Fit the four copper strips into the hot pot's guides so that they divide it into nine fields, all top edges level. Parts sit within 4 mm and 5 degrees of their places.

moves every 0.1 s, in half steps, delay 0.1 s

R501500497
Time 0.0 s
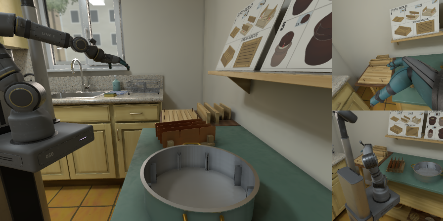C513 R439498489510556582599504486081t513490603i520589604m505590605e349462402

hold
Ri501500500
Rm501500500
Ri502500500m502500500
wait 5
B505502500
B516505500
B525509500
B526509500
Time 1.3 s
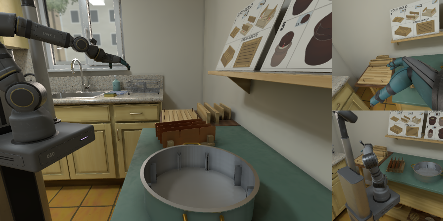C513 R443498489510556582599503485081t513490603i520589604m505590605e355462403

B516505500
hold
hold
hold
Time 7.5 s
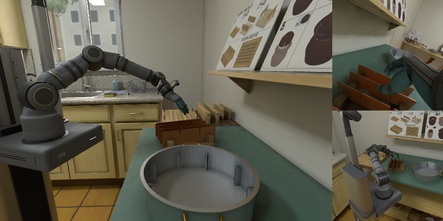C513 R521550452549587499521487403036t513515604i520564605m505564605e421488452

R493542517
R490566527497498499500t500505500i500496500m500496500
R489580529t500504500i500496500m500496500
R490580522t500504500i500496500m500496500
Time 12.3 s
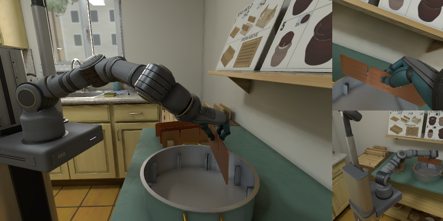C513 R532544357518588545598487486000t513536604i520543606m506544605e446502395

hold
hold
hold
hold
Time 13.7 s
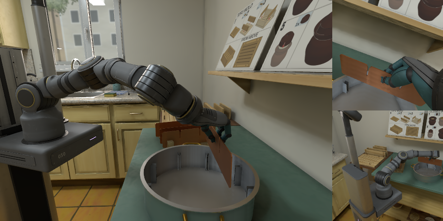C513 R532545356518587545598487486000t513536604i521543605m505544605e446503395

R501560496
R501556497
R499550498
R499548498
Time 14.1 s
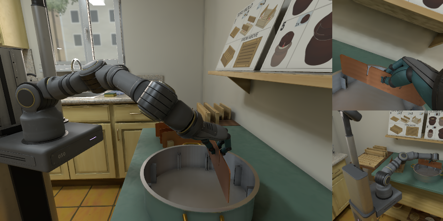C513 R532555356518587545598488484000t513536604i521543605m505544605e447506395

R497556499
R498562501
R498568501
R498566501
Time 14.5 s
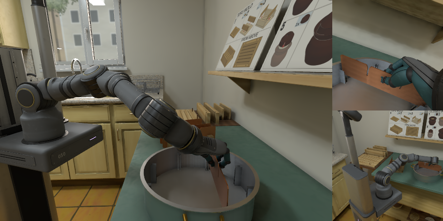C513 R532564356518587545598488484000t513536604i521543605m505544605e448510394

R497558499
R499544498
R499528498
hold
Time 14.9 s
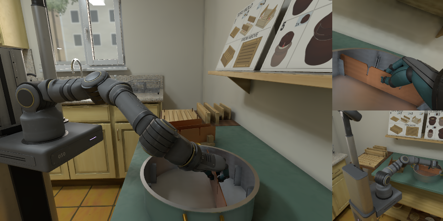C513 R532573356518588545598488484000t513536604i521543605m505544605e448514393

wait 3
Rt502517492i497491496m500492495
R500500500t499500500i500499500m500499500
Rt500499500i500501500m500501500
Rt500498500i500502500m499501500
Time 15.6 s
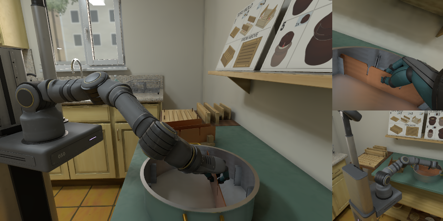C513 R532573356518587545598488483000t513534604i521544606m505545605e448515393

Rt500499500i500503500m500502500
R500496500t500498500i500503500m500503500
R498480501t500491500i500509500m500510500
R498456501500502500500t500487500i500513500m500513500
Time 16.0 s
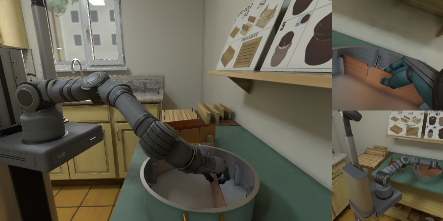C513 R532573356518588545598488484003t513532605i521547606m505548605e448514393

R499430503501510497500t500489500i499511500m500510500e499458534
R497410509500520494500m500505500e501442559
R496412531499532490500e494424597
R492426558497540486500e484414623
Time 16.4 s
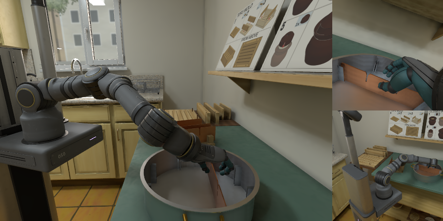C513 R532562357522587544596487477026t513521605i520559606m505559605e448506401

R489448582496544487500e471420642
R484470598496546487500e460432646
R483486607496548489500e449448643
R483496613495548491500e438460638
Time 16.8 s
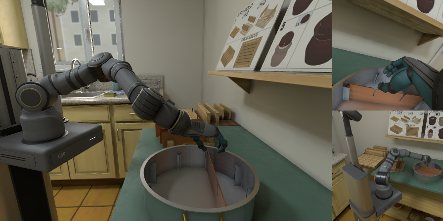C513 R532554369539585535587478456027t513520605i520559606m505559605e443495423

R484500617496550493500e430472633
R483502621496550495500
R483502626497550497500
R485504632497550499500
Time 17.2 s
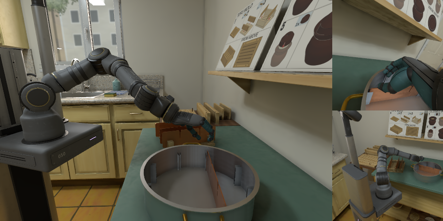C513 R530554387550584521571474435027t513520605i520559606m505559605e432490443

R487504637501550502500
R486502642504550505500
R487500644506548506500
R487500645509548508500
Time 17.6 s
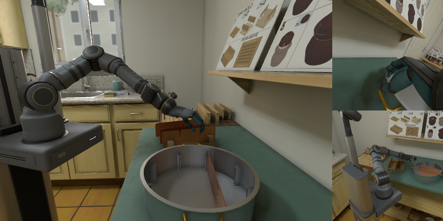C513 R528554408553584507551475418027t513520605i520559606m505559605e422486449

R486510642513546508500e497502503
R487522631516542510500
R488532599515534508500
R492536564513524506500
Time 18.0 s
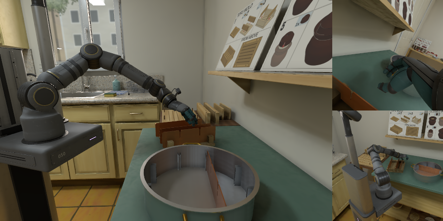C513 R526556430551586500530482406027t513520605i520559606m505559605e422487451

R496528531508514504500
hold
hold
hold
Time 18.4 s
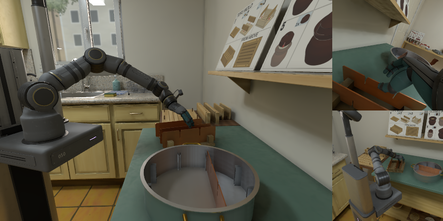C513 R525561436549587499522487403027t513520605i520559606m505559605e424490451

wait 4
R501500496
hold
hold
R501498497
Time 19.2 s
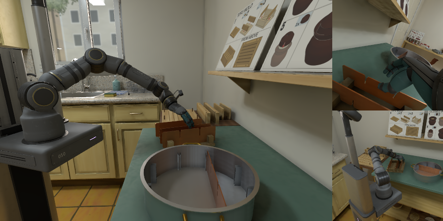C513 R525561436549587499522487403027t513520605i520559606m505559605e424490451

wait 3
R499514498t500506500i500493499m500495500
R500530500500502500500
R500544500t500506500
R502546499t500505500i500495500m500495500
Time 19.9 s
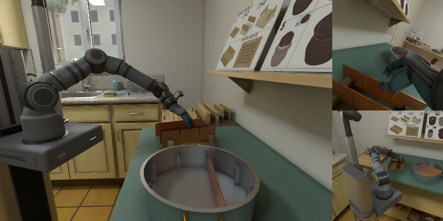C513 R525563436549587499522487403017t513524605i520554605m505555605e425492452

R499542498t500505500i500496500m500495500
R499534498t500505500i500496500m500495500
R499522498t500505500i500495500m500495500
Rt500505500i500496500m500495500
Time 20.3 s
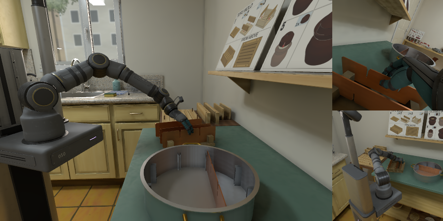C513 R525570436549587499522487403007t513530605i520549605m505550605e426496453

Rt500505500i500495500m500495500
Rt500505500i500495500m500495500
Rt500506498i499497499m500498499
Rt502519491i498492496m500492495
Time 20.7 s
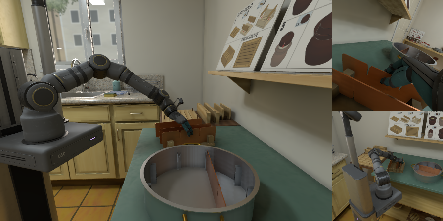C513 R525571436549587499522487403000t513533605i520545606m505545606e426496453

Rt504530482i496486492m499487491
Rt505533479i496484491m499485490
Rt504532481i496484492m498485491
hold
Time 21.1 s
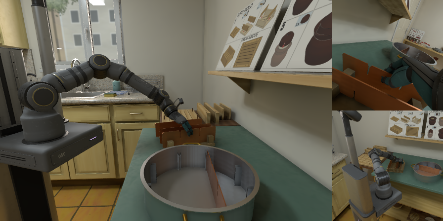C513 R525571436549587499522487403000t513536604i520544605m505544605e426497453

R499494496
R499478496t505531481
R499454498
R499414498
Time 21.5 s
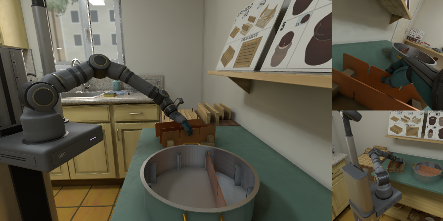C513 R525569436549587499522487403000t512536604i518545605m505545605e426495453

R498386494500498500500
R494374475495490497500i497483491
R487382449491478497500
R481412416485468494500
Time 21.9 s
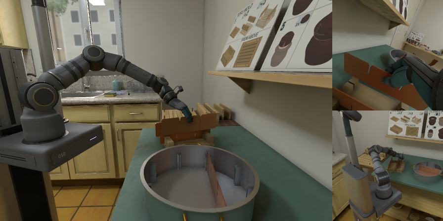C513 R525553434549587499524486404000t513536604i520545605m505545605e423488450

R476444390485460492500
R473474374485456492500
R469492369487452492500
R467500368492450494500i495485492m498484490
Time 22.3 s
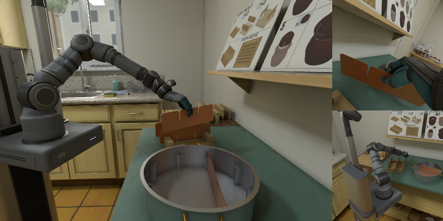C513 R522544415553585504546475415000t513536604i521544605m505545605e414477447

R465500370494450496500
R469498373499450498500e544548517
R472496379500450500500e565538485
R474496382503450501500e579520446
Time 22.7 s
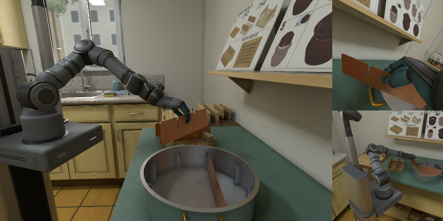C513 R517544395551584517567473431000t513536604i520544605m506545605e419483450

R474498384503450503500e584506415
R477496387504448507500e583502394
R479496391505448509500e579506381
R480498395504450511500e572514373
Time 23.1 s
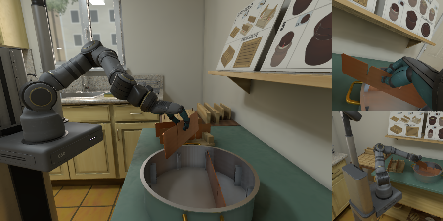C513 R513545378542585531584476452000t513536604i520544605m506545605e432484436

R481500397504450511500e564524369
R482502403504452513500
R482506409504456513500
R487510430504464511500
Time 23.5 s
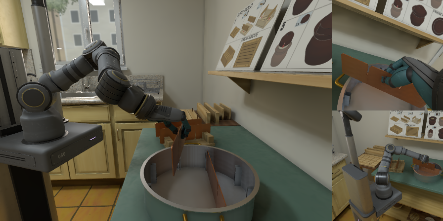C513 R510545363526587542596483476000t513536604i520544605m506545605e441489416

R491510453503476508500
R494508475501486504500
hold
hold
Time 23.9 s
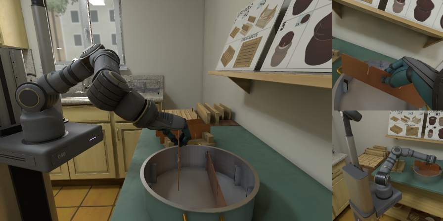C513 R508547358518587546598487486000t513536604i520544605m506545605e443492407

hold
hold
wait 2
Rt506530482i496484492
hold
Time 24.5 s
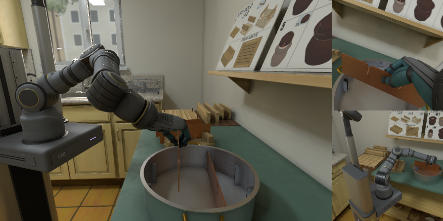C513 R508547358518587545598487486000t513536604i520544605m506545605e443492406

R498498501
hold
hold
hold
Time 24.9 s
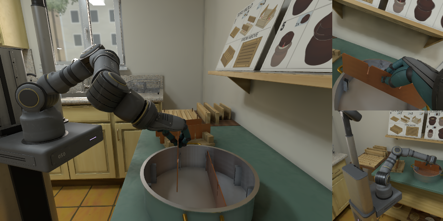C513 R508547358518587545598487486000t513536604i520544605m506544605e443492407

R501512497499500498500
R501526497497500497500
R501538497
R502544499m498483489
R500544500
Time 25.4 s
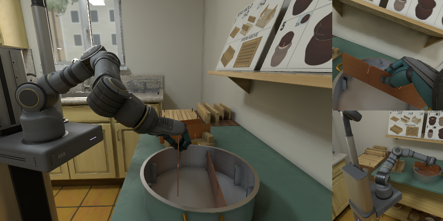C513 R509552358519588544598486486000t513536604i520544605m506544605e444494406

R499548498e511526496
R499556498e513532496
R499562498m499485490
R500568500
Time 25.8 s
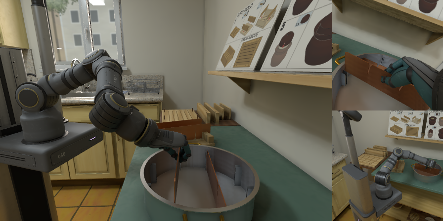C513 R509560357519588544598486487000t514536604i520545605m505544605e446498405

R498568501
R498558501
R497546499
R499528498
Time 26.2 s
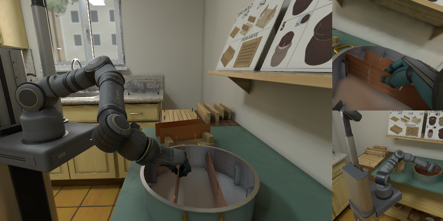C513 R509570358519588544598485487000t514536604i520545605m505543604e448503404

hold
hold
hold
R500486500
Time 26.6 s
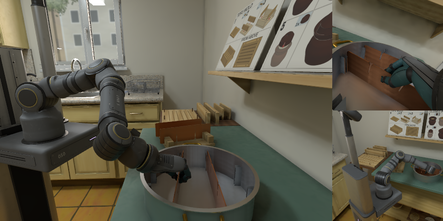C513 R509573357519588544598485487000t514536604i520545605m505543604e448504403

R500470500t503530482i496483491m499486491
R500444500
R497422499e490466514
R497404499
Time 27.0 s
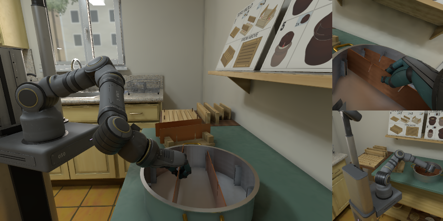C513 R509566358519588544598485487000t514536604i519545605m505543604e447500404

R497396499
R499404498
R500422500
R500450500
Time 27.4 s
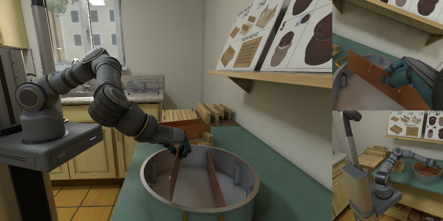C513 R509552358519588544598485486000t514536604i519545605m505543604e444494406

hold
hold
R499494498
hold
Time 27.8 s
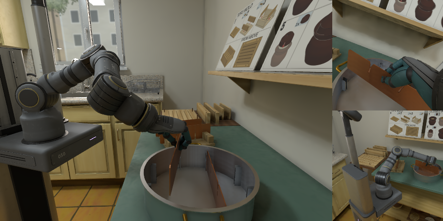C513 R509549358519588544598486487000t514536604i519545605m505543604e444492407

hold
R500502500497490497500
R500506500494482496500
R500510500492478496500
R500512500492482496500
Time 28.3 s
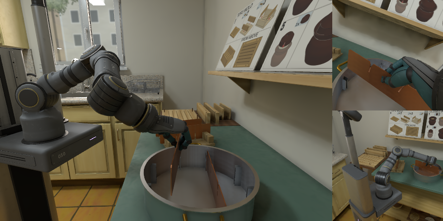C513 R509549358518588544598484492000t514536604i519545605m505543604e444493405

R498522501495488497500
R498532501t503530482i496482490m499487492e509522497
R500542500
R500546500
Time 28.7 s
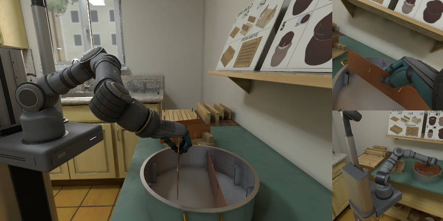C513 R509553358516589542598483499000t514536604i520545605m505543604e445496404

R499556498i495484492m498486492
R499562498
R498568501
R499568504
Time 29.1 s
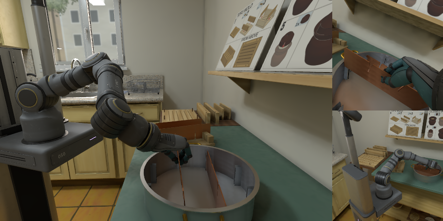C513 R509562357516589542598483499000t513536604i521544605m506544605e447501402

R501560508m498485490
R499554509
R499542504t505532480i495486493m498485491
hold
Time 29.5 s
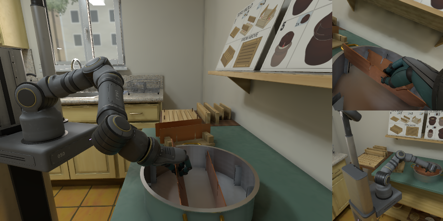C513 R509569357518589542598481499000t512535604i521543604m505544604e447504401

R499530503
hold
hold
R499510503t505531481i497483491
R499494503497500505500
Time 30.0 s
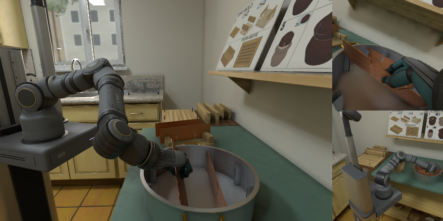C513 R509570357518589542598481499000t513537603i519545605m505546604e447504401

R499472503493500504500e499486522
R499448503484500503500
R499424504475500502500
R499414504469500502500
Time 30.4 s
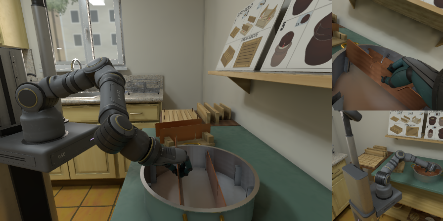C513 R509566357516591538599483500000t513536604i520545605m505544605e447500405

R501422502472500503500
R501438502475500502500
R500460500484500501500
hold
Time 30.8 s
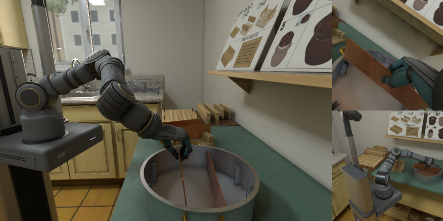C513 R509555358515596523599484503000t513536603i520545605m505545605e445495412

hold
hold
hold
R500500500499504504500
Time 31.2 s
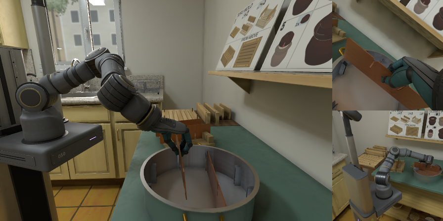C513 R509553358515597521599484503000t513536603i520545605m505545605e444494413

R500504500497508509500
R498514501496512512500
R498522501496512514500
R498528501496510512500
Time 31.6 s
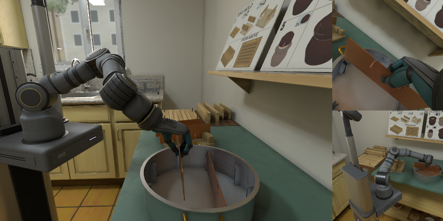C513 R509555358511598519599489499000t513536603i520545605m505545605e445495415

R500530500497508509500e506520513
R500522500
hold
hold
